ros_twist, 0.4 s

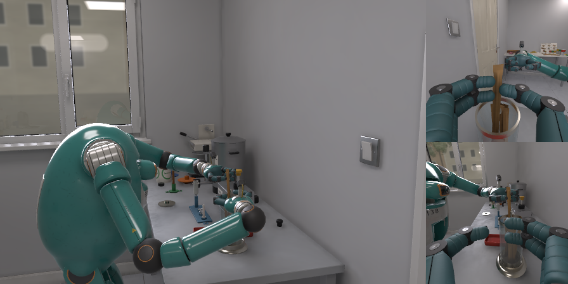R 417 -253 253, 1 100 1, 100 -1 0, 21, tips 0 -20 129, 12 18 131, -12 18 130. L 460 -92 271, 25 -97 0, -97 -25 -7, 5, tips 0 12 130, 12 -11 131, -12 -10 131. Base. Camera 79 -1420 614, 23 96 -15, 97 -24 -2

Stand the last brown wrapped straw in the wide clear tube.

right_twist: {linear: {x: 0.000, y: 0.000, z: 0.000}, angular: {x: 0.00, y: 0.00, z: 0.00}}
right_gripper: {position: 0.021}
right_thumb: {thumb_x: 0.000, thumb_y: 0.000, thumb_z: 0.000}
right_index: {index_x: 0.000, index_y: 0.000, index_z: 0.000}
right_middle: {middle_x: 0.000, middle_y: 0.000, middle_z: 0.000}
left_twist: {linear: {x: 0.000, y: 0.001, z: -0.079}, angular: {x: 0.00, y: 0.00, z: 0.00}}
left_gripper: {position: 0.007}
left_thumb: {thumb_x: 0.000, thumb_y: 0.017, thumb_z: 0.007}
left_index: {index_x: 0.000, index_y: -0.013, index_z: 0.004}
left_middle: {middle_x: 0.000, middle_y: -0.014, middle_z: 0.006}
cmd_vel: {linear: {x: 0.000, y: 0.000}, angular: {z: 0.000}}
